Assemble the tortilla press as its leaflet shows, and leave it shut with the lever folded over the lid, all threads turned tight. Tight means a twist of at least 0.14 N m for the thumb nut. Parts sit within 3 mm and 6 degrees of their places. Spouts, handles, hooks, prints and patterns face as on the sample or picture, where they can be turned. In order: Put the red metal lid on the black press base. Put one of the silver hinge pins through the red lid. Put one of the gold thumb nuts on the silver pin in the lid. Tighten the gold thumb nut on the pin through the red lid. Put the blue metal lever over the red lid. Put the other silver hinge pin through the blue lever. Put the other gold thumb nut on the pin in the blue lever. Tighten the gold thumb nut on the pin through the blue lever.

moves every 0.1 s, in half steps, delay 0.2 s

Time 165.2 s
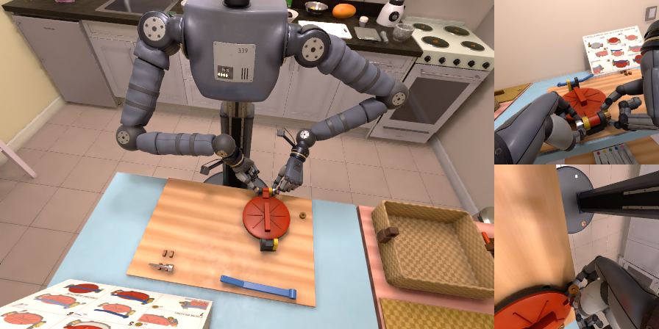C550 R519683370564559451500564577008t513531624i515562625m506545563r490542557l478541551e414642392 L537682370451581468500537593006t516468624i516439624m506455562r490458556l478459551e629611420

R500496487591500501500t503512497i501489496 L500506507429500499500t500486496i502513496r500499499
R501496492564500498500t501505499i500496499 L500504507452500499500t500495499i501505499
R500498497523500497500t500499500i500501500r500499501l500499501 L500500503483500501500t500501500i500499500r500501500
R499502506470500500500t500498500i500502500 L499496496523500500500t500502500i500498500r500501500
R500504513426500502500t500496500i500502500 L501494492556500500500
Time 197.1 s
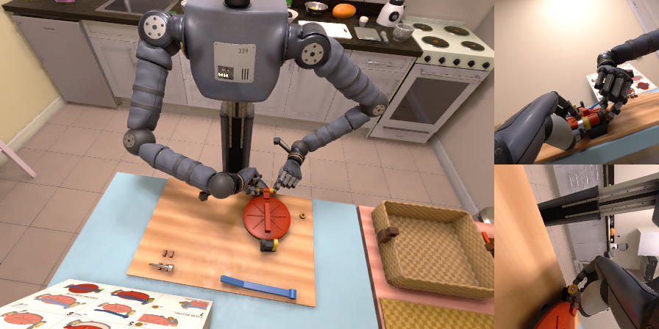C550 R519682369564577497502502600007t511531623i516563625m507544569r490541562l478540556e423639384 L538682371449554433501578562004t517466623i517437626m507456564r490459558l478459553e623625427

R502504509436500502500t501497500 L500498493517500499500i499498500
R500502507437500500500 L500498493517500499500i500500501
R501500504460500500500t501500500i500502500r500500501l501500500 L499500496510500500500
R501498502484500499500t502500501m500500502r500500502l501500501 L499500498i500501500
R499500498t502500501i499502500l501500502
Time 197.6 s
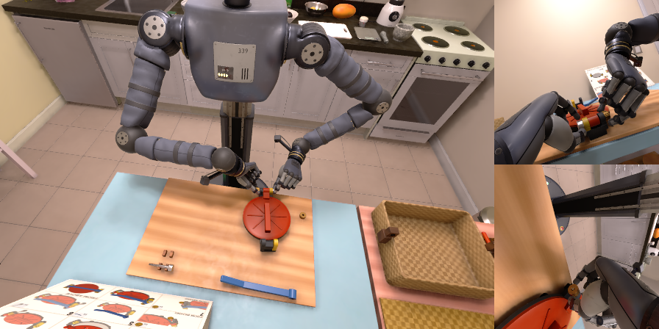C550 R520682370564567463501547588013t512527624i516565625m507544570r490541562l478540557e417639387 L537682370449561440501571571009t517470623i517435625m507456566r490459558l478459554e624623427

Rt502502500i499499500m500499504r500500504l501499503 Lt498504501i498500500m500500509r500501508l501502506
Rt502505499i500495499m500499502r500500502l501499502 L500500500t499496499i500507498m500500508r500501507l501502505
Rt501501500i500499500m499500502r500500502l500500501 Lt500483495i502519493m500500503r500500503l501501502
Rt501500500 Lt503471489i505528487m500500497r500500497l500500497
Rt502505499i501495499 Lt503471488i505528487l501500497
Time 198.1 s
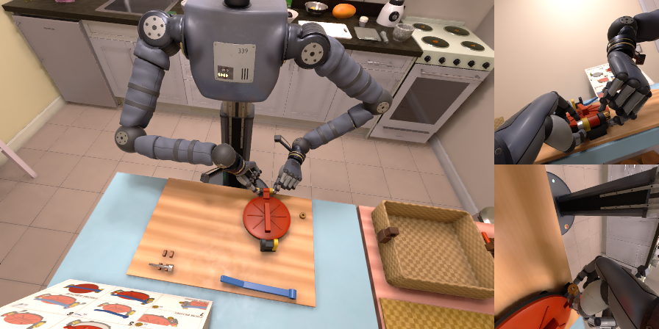C550 R520682370564566461502550587010t514529624i515564625m507543574r490540565l479539560e416639387 L537682370449561440501570571007t515470623i516439624m507457573r490460565l479461558e624622427

Rt503522493i504478492m500500497r500500498l500500498 Lt505465483i507533482m500500497r500500497l501500498
Rt504535484i506466483r500500497l501500497 Lm500500497r500500497l501499498
Rt505539481i507463480m500500497r500500497 Lm500500497l500500498
Rm500500497r500500497l501501497 Lt504468485i506531484m500500497r500499497l500500498
Rt506538481m500500497r500500497 Lt503471488i505528487m500500497l500500498
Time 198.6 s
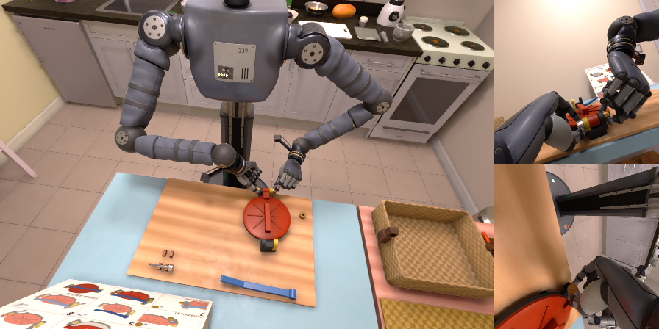C550 R520682370564566461502550587006t515532623i517561624m506544572r490540564l479539557e416639387 L537682370449561440501570571004t516468623i516440624m507457568r491460560l479460554e624622427

Rm500500497r500500497l500500498 Lt503474489i505526488
Rm500500497r500500497l500500498 Lt502476491i504523490m500499498r499499498l500499499
Lt502479492i503521491
R500502500501500502500m500500497r500501497l500501498 Lt501481494i503518493r499499499l500499499
R500502497508500501500 Lt502482494m500499499r500498499l500499499
R500500497513500500500m500500497l500501498
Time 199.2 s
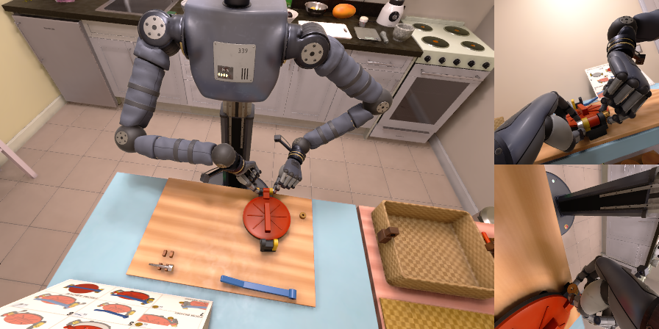C550 R520682370564566461502550587006t514532623i516561624m506544567r490540559l479540554e416639387 L537682370449561440501571571005t515468623i516440624m507456564r490458556l479460552e624622427

R500500497517500499500 Li503517494
R500500497520498500500m500501498r499501499l500501499 Li503518493
R500500497520498500500 Lt502480493i504519492
R500500497522500499500
R502500499523500500500
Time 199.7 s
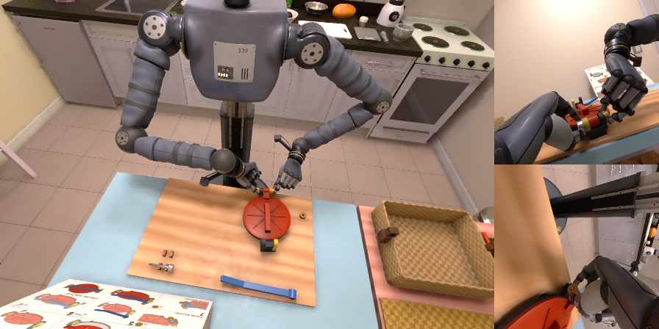C550 R520682370564570469501539592005t513533623i516561625m506544563r490541557l478541551e417639386 L537682370449561440501570571006t515468623i516440625m507455563r490457556l478459551e625622427

R502500499523500500500 Lt501479493i501521492
R502500499522498499500
R502500499522498499500t511535482i508463478r500501499
R503500500520500500500
R503500500518500501500 Lt502482494i503518493
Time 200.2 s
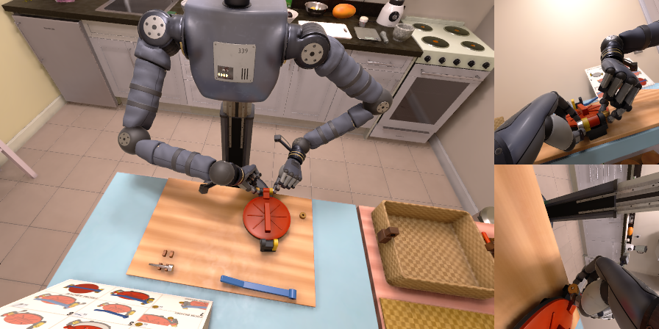C550 R519682369564575483502521598005t510534622i516562625m506545563r490542556l478542551e420639385 L537682370449561440501570571006t515468624i515440625m507455563r490457556l478459551e625622427

Lt502484495i503516494
R502500503506498501500t514534483i508462478 Lt502486495i503514495
R502500503 Lt501487496i502513495
hold
Lt501485496i502514495
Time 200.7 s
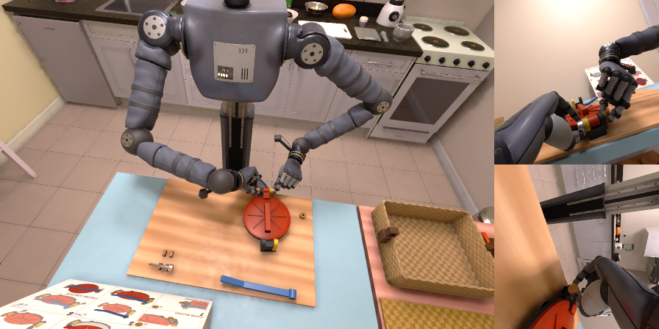C550 R519682369564576491502510599004t510534622i516562625m506545563r490543556l478542551e422639384 L537682370449561440501570571006t516468624i516440625m507455563r490457556l478459551e625622427

Lt502483494i503517494
Rt509527489i505470486 Lt502481493i503518493
Rt503510497i501489496
R500500503t500499500i500501500 Lt501482494
R500500503t500498500i499502500
R501500504500498500500t501497500i500503500
R501500504487500500500t501497500i500503500
R501502504473500501500i500502500
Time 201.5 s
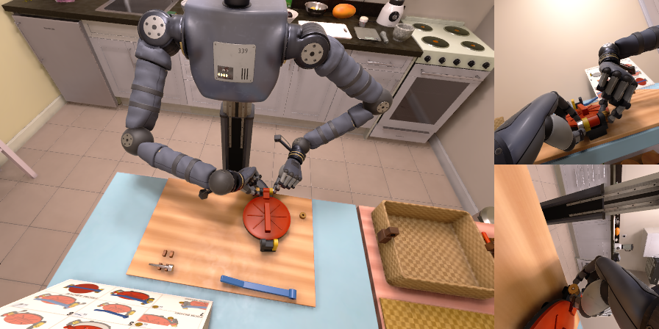C550 R519682369564576492502509600009t510531623i516564625m506545563r490543556l478542551e422639384 L537682370449561440501570571006t515468624i516440625m507455563r490457556l478459551e625622427

R501502504460500500500t501499500 Lt502483494i503517494
R502502506453500501500
R502502506457500500500
R501502504467500500500
R501500502483500501500t500499500m500500502r500499501l500499501
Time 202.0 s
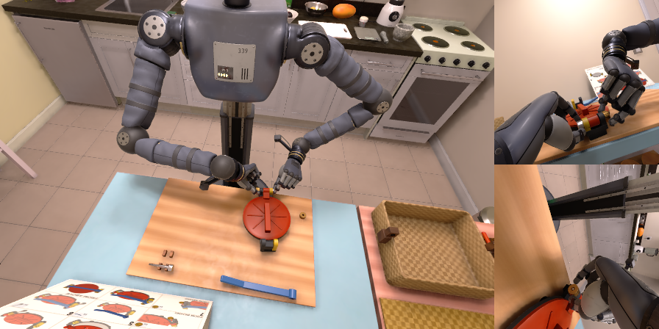C550 R520682370564572472501536593013t511528623i516567625m506545563r490543556l478542551e418639386 L537682370449561440501571571006t516468624i516440625m507455563r490457556l478459551e625622427

R500500500t503500502i499498500m500499512r500497510l501497509 Lt501484495i502516494
Rt504500501i500496499m500499511r500498510l501497508
Rt504511498i502486496m500500505r500500505l501499504 Lt501485495i503515494
Rt501503500i500496500m500500502r500500502l500500502
Rt502513496i502488496m500500499r500500499l500500499
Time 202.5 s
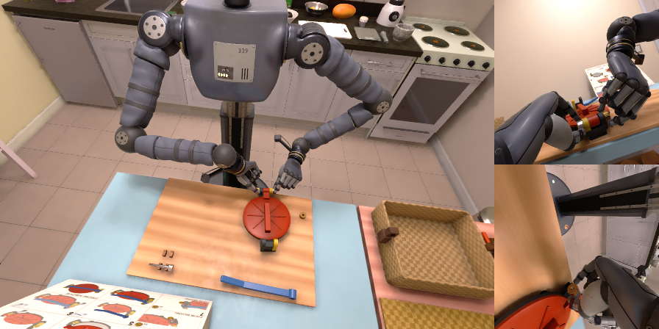C550 R520682370564566461501550587012t514528624i515565625m506543572r490540564l479539558e416639387 L537682370449561440501571571006t515468624i516440625m507455563r490457556l478459551e625622427

Rt503528489i504473488m500500497r500500498l500501498 Lt501482494i502517494
Rt505538481i507464479m500500497r500500497l501501497 Lt502480493i503519493
Rm500500497r500500497 Lt502479492i503520492
Rt505537481i505464479m500500497r500500497l501501498 Li504521492
Ri506465480m500500497l500500498 Lt502480493i503520492
Rm500500497r500501497l500500498
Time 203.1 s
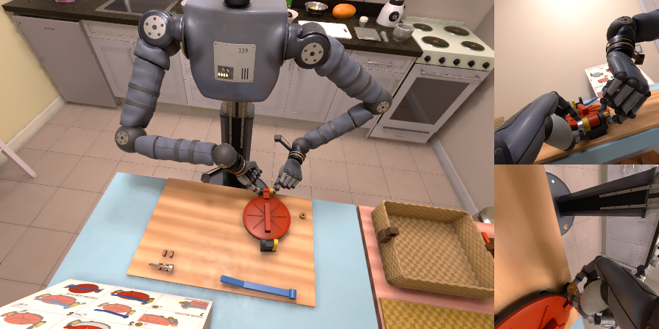C550 R520682370564567461501550587006t515532623i517561624m506544570r490540562l479540556e416639387 L538682370449561440501571571006t516468624i516440625m507455563r490457556l478459551e625622427

Lt501482494i501518493
R499502498507500500500m500500497r500501497l500501498 Li502517494
R500500497513500500500 Lt501483494i502516494
R500500497517500499500 Lt501484495
R499500496520500500500t507537482m500501498r500501499l500501498 Lt501485495i502515495
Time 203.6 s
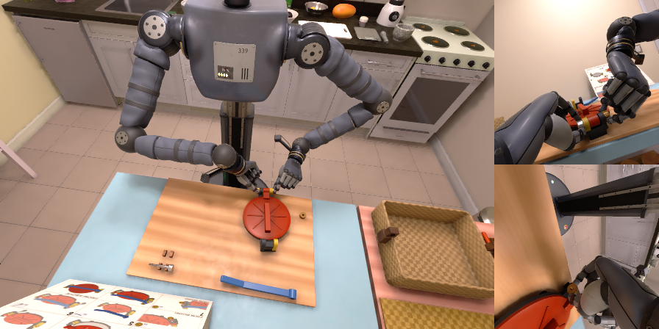C550 R520682370564567462501548588005t514532623i516561624m507544565r490541558l478540553e416639386 L538682370449561440501571571006t516468624i517440625m507455563r490457556l478459551e625622427

R500500497520500500500
R500500497522498499500
R500500497523498500500
R500500497523500500500 Lt501486496
R500500497523500500500
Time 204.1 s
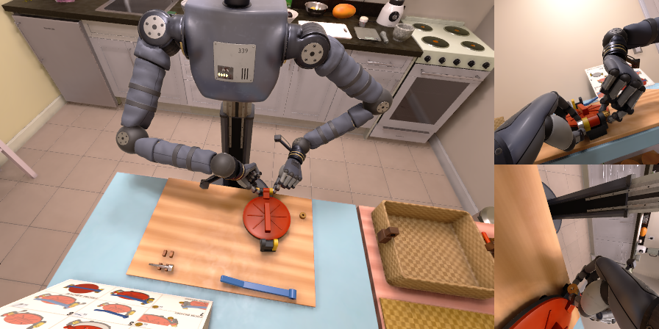C550 R520682370564572474502532595005t512533623i516561624m507545562r490542556l478542551e418638385 L538682370449561440501571571006t516468624i516439625m507455563r490457556l478459551e625622427

R502500499520498500500t511535482i507463479r500501499
R502500499520498500500 Li501514495
R502500499518498501500
R501502502513498500500t513533483
Li502513496
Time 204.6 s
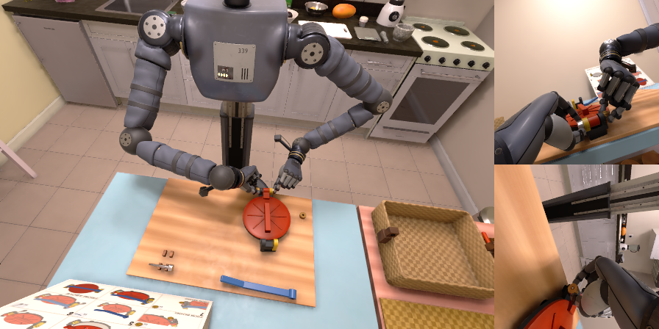C550 R520682369564576488502514599004t510535622i516562625m507545562r490543556l478542550e421639384 L538682370449561440501570571006t516468624i516440625m507455563r490457556l478459551e625622427

R502500503t514532484i508461477 Lt501486496
hold
Lt501487496i502512496
Lt501488496
Rt511525490i505469485 Lt501491497i501509497
R501500504t504509498i501489497 Lt500497499i500503499
Rt498500499i500501500 L502500499t500501500i500499500
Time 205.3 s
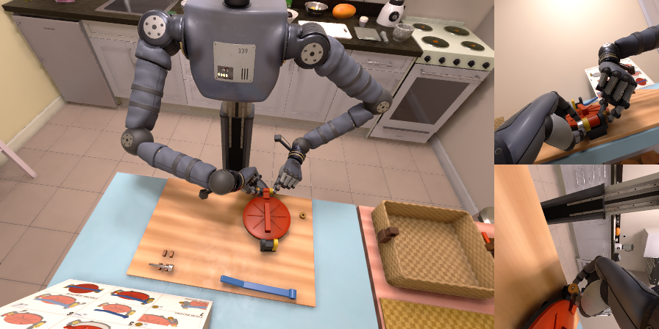C550 R520682369564576492502510600005t511534622i516563625m507545562r490543556l478542550e422639384 L537682370449561440501570571006t515468624i516439625m507455563r490457556l478459551e625622427

Rt499500499i500502500 Lt500502500i500498500
R500498503t500499500i500503500 L503500500t500503500i500497500
R490494503t500498500i500504500 L514496505i500497500
R478490501i500502500 L526488511t500502500
R467484503 L528470514i500498500m500501505r500501502l500501501
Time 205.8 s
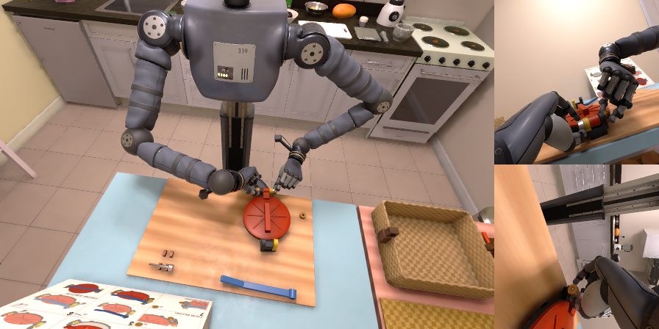C550 R519682369564576493501509600010t510530622i516566625m507545562r490543556l478542550e422639384 L538682370449561440501570571011t516472624i515437625m507455563r490457556l478459551e625622427

R461480502t502497501m500499504r500498504l500499503 L528454514m499501506r500502506l500502505
R466484501t504497502i499500500m500499506r500499503 L526440511i500498500m499500506r500502504l500501504
R477490500t504497502i499501500m500500506r500498507l501498506 L520434507t499500500m499500504r500503504l500500504
R488494501t503498501m500500506r500499504l501499503 L514446505m500499503r500501505l501501504
R496498501m500500505l501498503 L508466504m500500502l501501504
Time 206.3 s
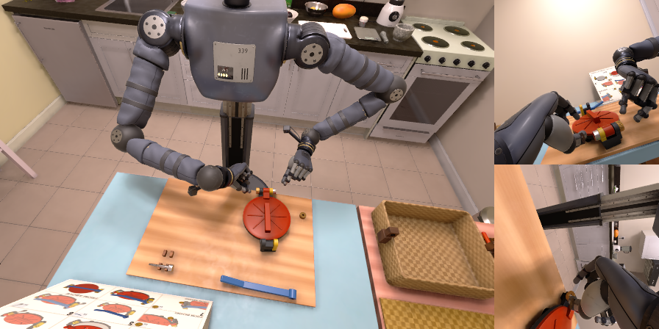C550 R511678370564576493501509600014t512527623i516567625m507544567r490542559l478541553e415637385 L546671373449562440501570571013t516473624i516433625m506456569r490459560l478460555e630610428

R497500500m500499504r500500502l501499503 L504484502m500500502r500499503
Rm500500502 L501492502m500500502r500500502
Rt501500500m500500502r500500502l500500502 Lm500500502l500500501
Rr500500502 L500500500m500500502
Rl500500501
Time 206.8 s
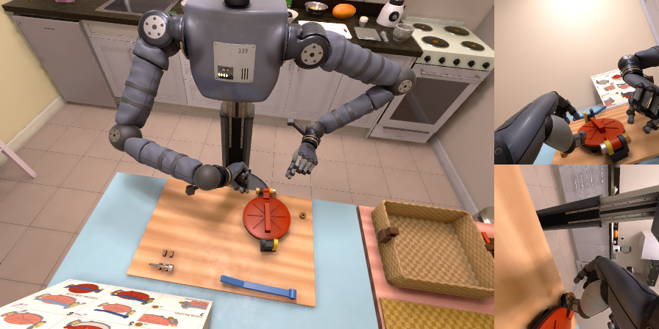C550 R510677370564576493501509600015t514526624i515568625m507543573r490541564l479539558e413637386 L547664374449561440501570571014t515473624i516433625m506456572r490460566l479461559e633602428

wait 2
Lt500501501i499499501m500501502
Lt500509502i500489502m499499510
Lt500523502i503477502m498487534
Lt500532499i507469499m498456547
Lt500529497i506475497m499443538
Li505485497m502458517
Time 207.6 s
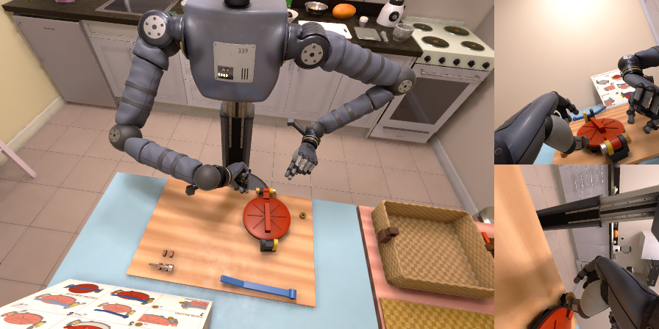C550 R510677370564576493501509600015t515526624i515568625m507543574r490541566l479539560e413637386 L547664374449561440501570571040t515488626i517415628m505451599r490460566l478461560e633602428

Li503494498m502475501
hold
hold
hold
hold
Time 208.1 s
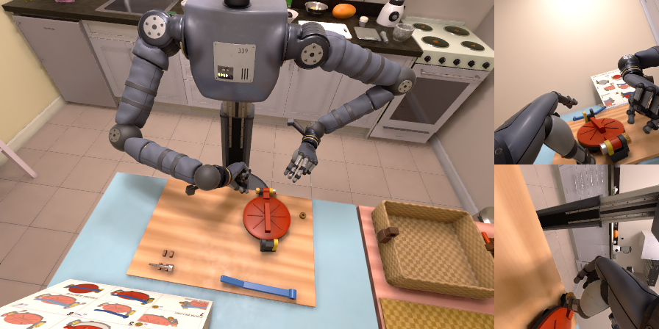C550 R510677370564576493501509600015t515526624i515568625m507543574r490541566l479539560e413637386 L547664374449561440501570571096t515511623i524397625m506394625r490460566l478461560e633602428

hold
L509494496501494494500t500494501i500501500m500504500
L520490490500488487500t500485501i500509500m500512500
L525486473499480478500t500485501i500509500m500513501
L523484452500472470500t500488500i500507499m501513500
L512486420505462464500t500488500i500508499m501512500
L499492397512458460500t500486500i500510500m500512500e470576465
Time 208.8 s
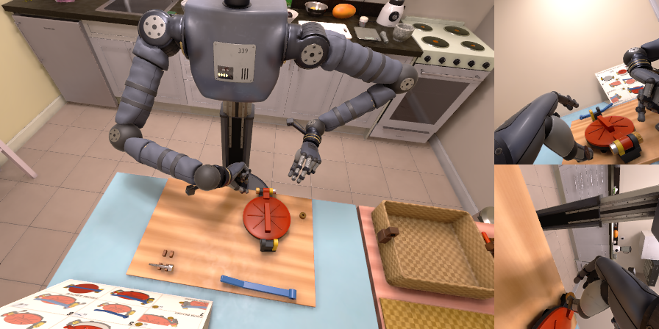C550 R510677370564576493501509600015t515526624i515568625m507543574r490541566l479539560e413637386 L551662371460566436501570571078t515499624i523407626m506404625r490460566l478461560e634600428

L486496383519460463500t500487500i500511500m500512500e455598441
L475500375527464467500t500490500i500511500m500512500e434608420
L468506373533472474500t500493500i500511500m500511500e421594404
L464508374537478482500t500498500i500505500m500505500e414568392
L459510375538486491500t500498500i500506500m500504500e416542391
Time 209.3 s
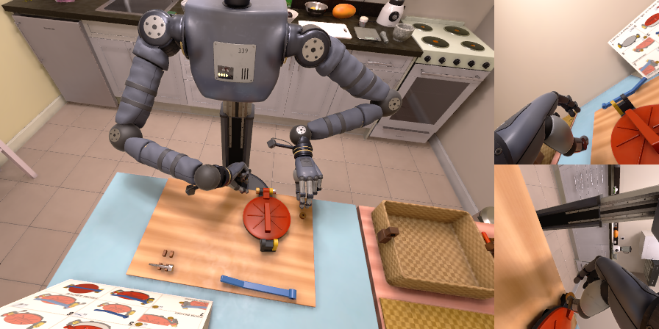C550 R510677370564576493501509600015t515526624i515568625m507543574r490541566l479539560e413637386 L552661343508580440497560580044t515481624i523421626m506423625r490460566l478461560e624620416

L455514378540496500500t501495499i500504499m500503499r500500499l500500499e419520398
L452518381540504507500t500499500i500503500m500501500r500499500l501500500e427502408
L448524386538512514500t501494499i500504499m500503499r500500499l501500499e431492417
L443532393536520520500t500501500i501500500m500499500r500500501l501500500
L440538405531524524500i500499500
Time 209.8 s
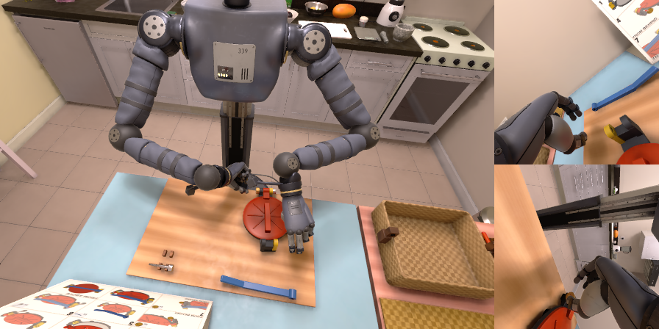C550 R510677370564576493501509600015t515526624i515568625m507543574r490541566l479539560e413637386 L541666311518595474493527596029t515475624i523430625m506431625r490460566l479461559e602630388

L441538427523526523500
L448538452514524522500
L462532474508516517500
L477524490503508510500
L489514496501504504500
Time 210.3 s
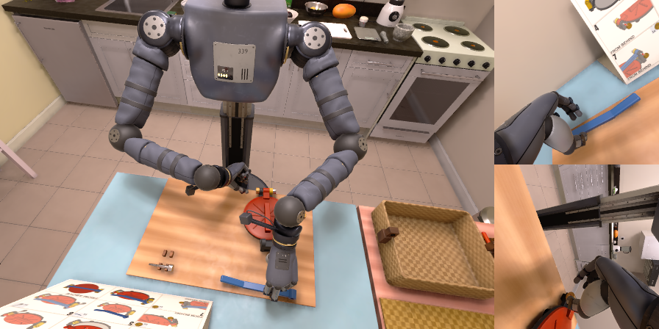C550 R510677370564576493501509600015t515526624i515568625m507543574r490541566l479539560e413637386 L525675290496600499512501599030t515476624i523430625m506430625r490460566l479461559e586628373

L494508499
hold
L501502502500500500500
hold
hold
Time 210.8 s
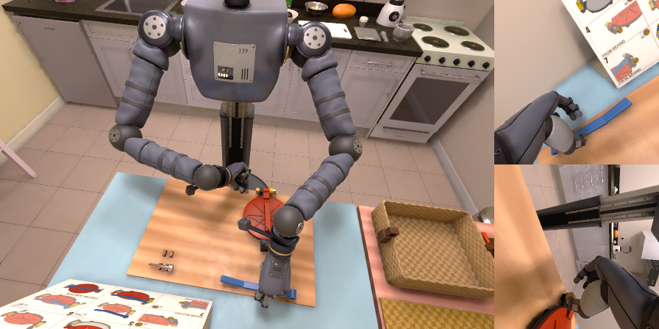C550 R510677370564576493501509600015t515526624i515568625m507543574r490541566l479539560e413637386 L521679289492600502517500599031t515476624i523430625m506430625r490460567l479461559e583629373

hold
L500514500
L500526500
L498530501
L498528501t500497500i500504500m500503500
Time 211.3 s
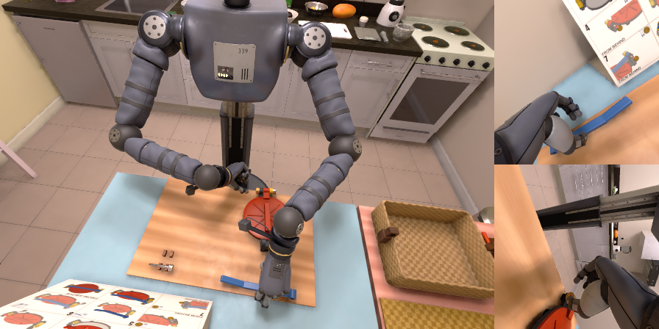C550 R510677370564576493501509600015t515526624i515568625m507543574r490541566l479539560e413637386 L521681289492600502517500599031t515476624i523430625m506430625r490460567l479461559e583629373

L498526501t500496500m500504500
L498522501i500505500
L498514501t500497500m500504500
L500504500t500495499i500503499r500500499
Lt501484496i499507498m500507498r500500497l500500498
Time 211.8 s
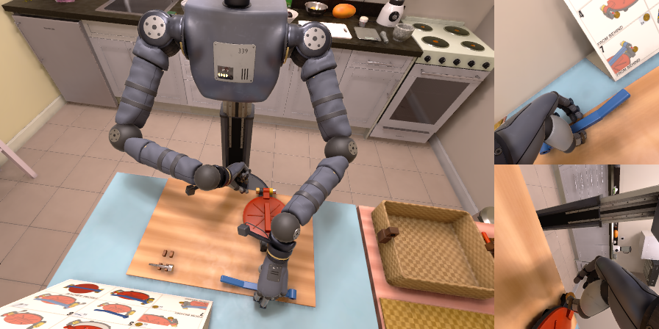C550 R510677370564576493501509600015t515526624i515568625m507543574r490541566l479539560e413637386 L521688289492600502517500599023t515472624i523435625m506434625r490460567l479461559e581632374

Lt501483495i499509498m499507497l500500497
Lt502479492i499510497m499509496r500500497
Lt503477490i499512495m499511495r500500497l501500497
Lt503476490i498513495m500512495r500500497
Lr500500497l501499498
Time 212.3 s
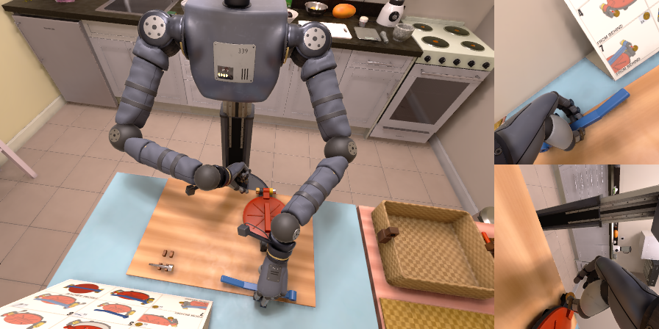C550 R510677370564576493501509600015t515526624i515568625m507543574r490541566l479539560e413637386 L521688289492600502517500599013t515466623i523438625m506438624r490460563l479461557e581632374

Li498513496r500500497l500500498
L500498500500502500500l500500498
Lr499499497l500500498
hold
L500496500
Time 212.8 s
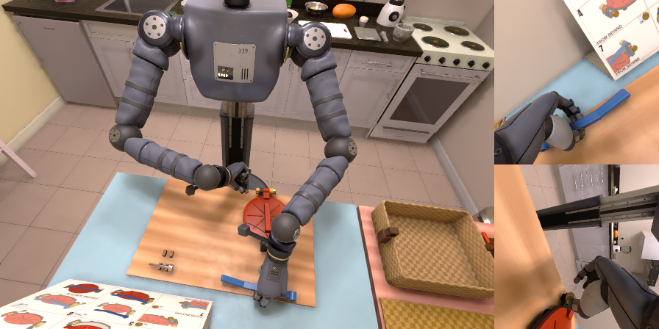C550 R510677370564576493501509600015t515526624i515568625m507543574r490541566l479539560e413637386 L521688289492600502518500598012t515466623i523439625m507438624r491460559l479461553e581632374

L500482500r500499499l500499499
L500464503500504500500e515484493
L500444513498516501500e532474496
L503434530498532501500r500498499l500499500
L510432555500548500500
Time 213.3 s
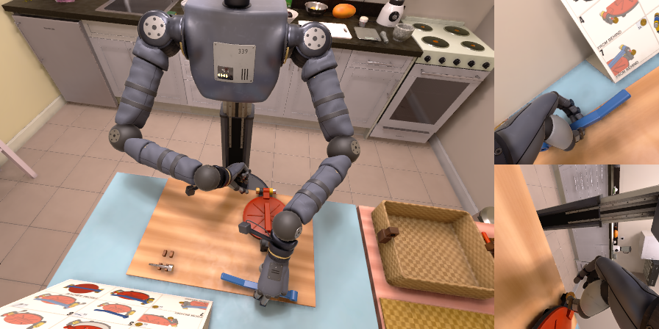C550 R510677370564576493501508600015t515526624i515568625m507543574r490541566l479539560e413637386 L521683290492600502520500598012t515466623i524439625m507438624r490459557l479459551e582630374

L513434576501558502500
L512442591501564502500
L513448599501568502500
L515456605503570500500
L513464606503570500500
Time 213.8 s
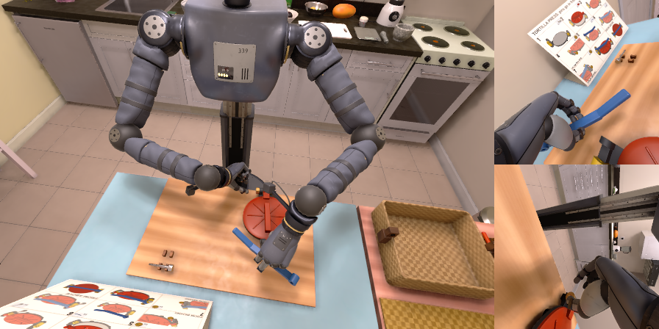C550 R510677370564576493501508600015t515526624i515568625m507543574r490541566l479539560e413637386 L524667308493600505564500577012t515466623i524439625m507438624r490457556l478459551e599622378

L512478604501570502500
L513492599501568502500
L511508580503560500500
L507518558503548500500
L503524533503532500500
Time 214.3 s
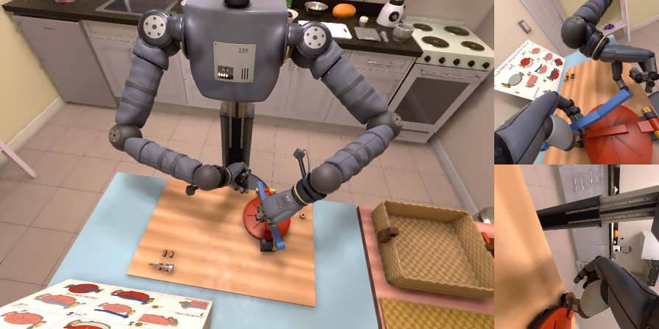C550 R510677370564576493501508600015t515526624i515568625m507543574r490541566l479539560e413637386 L528661335498600508597500523012t515466623i524439625m507438624r490457556l478459551e612616386

L502522516503520500500
L499514506500510500500t504476490i498514495m499511495
L500504503500504500500
L501500502
hold
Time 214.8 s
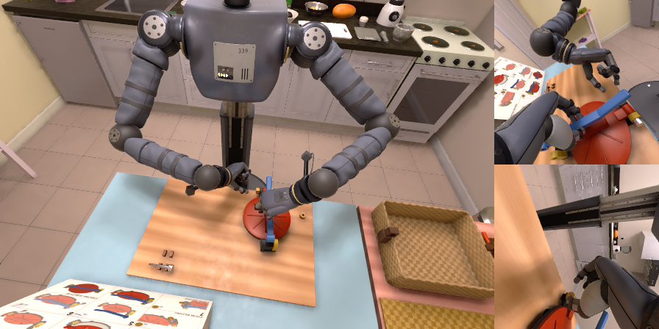C550 R510677370564576493501508600015t515526624i515568625m507543574r490541566l479539560e413637386 L528667342500600509600500501012t515466623i524439625m507438624r490457556l478459551e611617387

hold
hold
hold
L499506498500498500500
L499514498
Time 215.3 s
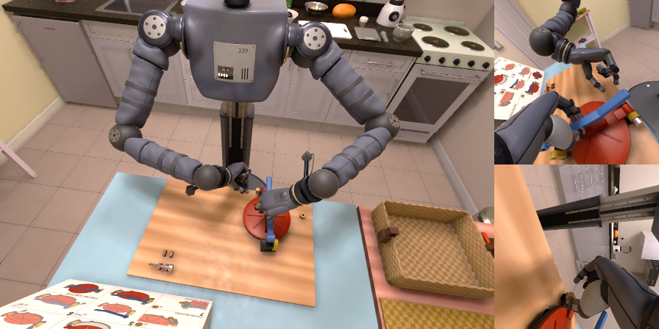C550 R510677370564576493501509600015t515526624i515568625m507543574r490541566l479539560e413637386 L529667342500600510600500501012t515466623i524439625m507438624r490457556l478459551e611618387

L500518500501498502500
L500518500
L500518500
L498518501
L498516501
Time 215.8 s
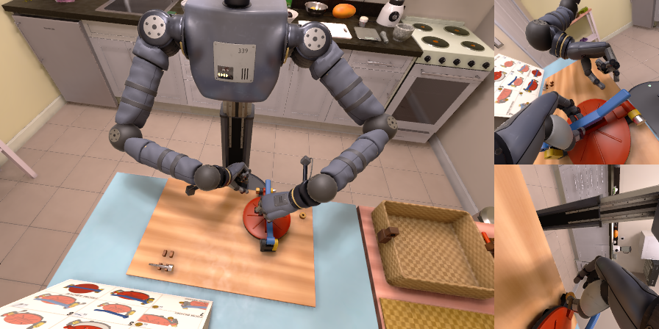C550 R510677370564576493501509600015t515526624i515568625m507543574r490541566l479539560e413637386 L529672341499599511600501502012t515466623i524439625m507438624r490457556l478459551e611619387

L498514501
L500508500
hold
hold
hold
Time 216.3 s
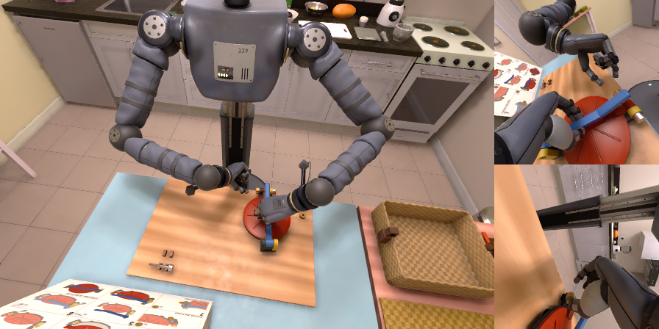C550 R510677370564576493501509600015t515526624i515568625m507543574r490541566l479539560e413637386 L528676341499599510600501502012t515466623i524439625m507438624r490457556l478459551e610621388

hold
L500500500t502487496i498507497m499506498
Lt499500500i500501500m500501500
L498498501t500501500i500499500m500499500
Lt500502500i501497500m500497500
L500500500t500503500i500496500m500496500
Li500496500m500496500
Lt500502500m500499500
Lt500503500i500498500m500499500r500500503l500501501
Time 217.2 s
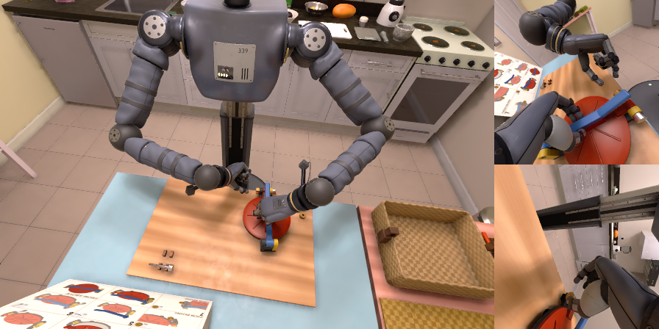C550 R510677370564576493501509600015t515526624i515568625m507543574r490541566l479539560e413637386 L528676341499599510600501502020t515470624i524435625m506434625r490457556l478459551e610621388

L500498500t500503500r500501504l501502505
L500486500t500503501m500499501r500502507l500501504
L502472499m500499501r500501504l500501503e508484494
L502460499i500499500r499499503l500500502
L500454500r500500502
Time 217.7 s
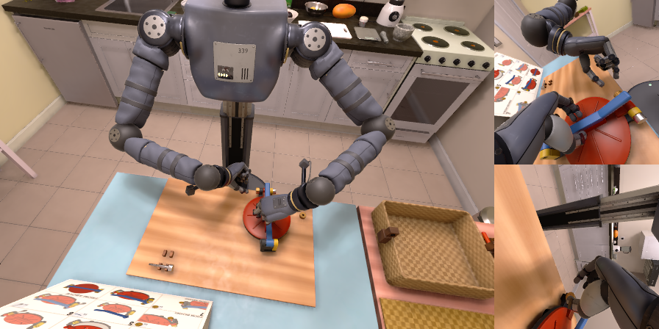C550 R510677370564576493501509600015t515526624i515568625m507543574r490541566l479539560e413637386 L528674341499599510600501502027t515474624i524432625m506432625r490459562l478460555e610621388

L500460500500500500500r500500502l500500502
L500472500
L500484500r500501501l500500502
L500492500r500501501
Lr500501501l501500501
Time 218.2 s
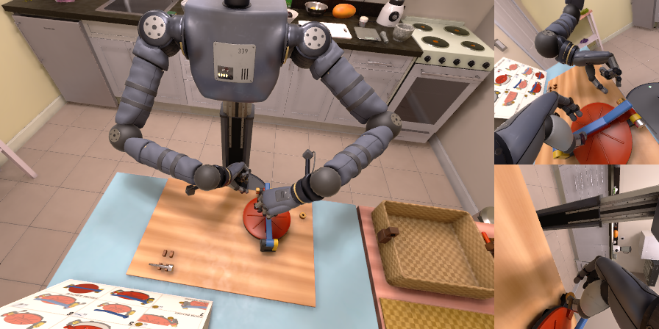C550 R510677370564576493501509600015t515526624i515568625m507543574r490541566l479539560e413637386 L529664341499599510600501502028t515474625i524432625m506432625r490459565l478461558e612616386

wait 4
Lt500501500i499498501m500500499
Lt500509501i498489502m499508494
Lt500522502i496476502m498519478
Lt500531500i496469499m499523461
Lt500528497i494475496m502514460
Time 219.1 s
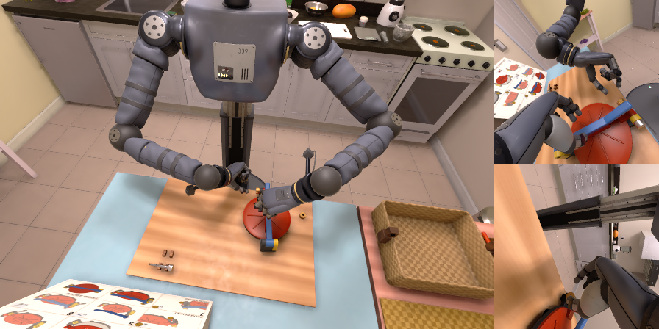C550 R510677370564576493501509600015t515526624i515568625m507543574r490541566l479539560e413637386 L529663341499599510600501502034t515480625i523424627m506437621r490460566l479461559e612616386

Li495487496m501505474
hold
Lm500500496
hold
hold
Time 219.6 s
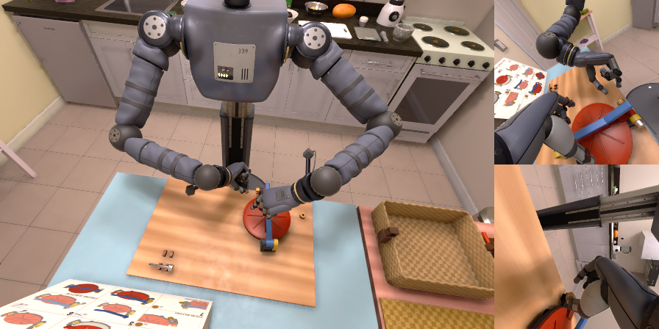C550 R510677370564576493501509600015t515526624i515568625m507543574r490541566l479539560e413637386 L529663341499599510600501502070t515512623i516397625m506457575r490460566l479461559e612616386

L495500496503490500500t500491502i499505501
L487500490504480499500t500484502i499512501
L471502479508470501500i500511500
L453506468511460501500t500490500
L432508454515452503500t500492499i500507499
L415510442516444505500t500492499i500511500
